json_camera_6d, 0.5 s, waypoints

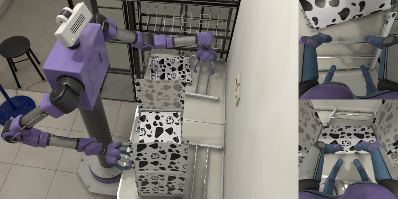R -88 344 1792, 87 32 37, -38 92 9, 60, tips 0 -40 179, 40 0 179, 0 40 178, -40 0 179. L 403 -244 2237, 10 59 80, -52 -66 55, 140, tips 0 80 179, 80 0 179, 0 -80 179, -80 0 179. Camera 1743, -4 -60 -80
{"right": {"position": [-0.088, 0.344, 1.792], "rotation": [0.314, 0.217, -0.924, -0.379, 0.921, 0.087], "gripper": 0.060, "thumb": [0.000, -0.040, 0.179], "index": [0.040, 0.000, 0.179], "middle": [0.000, 0.040, 0.178], "ring": [-0.040, 0.000, 0.179]}, "left": {"position": [0.403, -0.244, 2.237], "rotation": [-0.849, 0.472, -0.237, -0.518, -0.658, 0.546], "gripper": 0.140, "thumb": [0.000, 0.080, 0.179], "index": [0.080, 0.000, 0.179], "middle": [0.000, -0.080, 0.179], "ring": [-0.080, 0.000, 0.179]}}

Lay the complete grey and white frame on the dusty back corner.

{"right": {"position": [-0.088, 0.344, 1.792], "rotation": [0.314, 0.217, -0.924, -0.380, 0.921, 0.087], "gripper": 0.060, "thumb": [0.000, -0.039, 0.179], "index": [0.040, 0.000, 0.179], "middle": [0.000, 0.039, 0.178], "ring": [-0.040, 0.000, 0.179]}, "left": {"position": [0.368, -0.258, 2.194], "rotation": [-0.808, 0.582, -0.094, -0.495, -0.584, 0.643], "gripper": 0.140, "thumb": [0.000, 0.080, 0.179], "index": [0.080, 0.000, 0.179], "middle": [0.000, -0.080, 0.179], "ring": [-0.080, 0.000, 0.179]}}
